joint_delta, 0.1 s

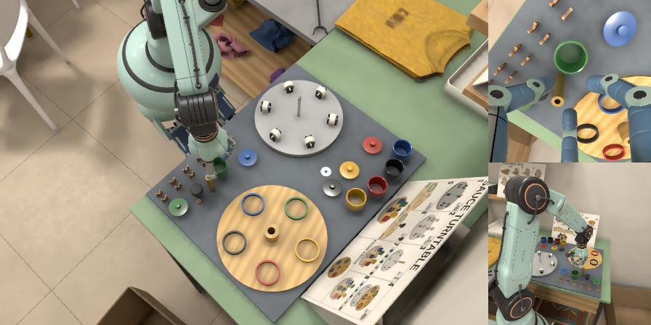R joints 31 6 119 8 47 -51, 321 -192 125, -1 1 -100, 96 27 0, 41, tips 0 -28 147, 25 14 147, -24 14 147. Torso joints 172. Base. Camera 797 -463 1171, -36 27 -89, 71 70 -7

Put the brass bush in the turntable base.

R524532473500491491499t500500500i500500500m500500500
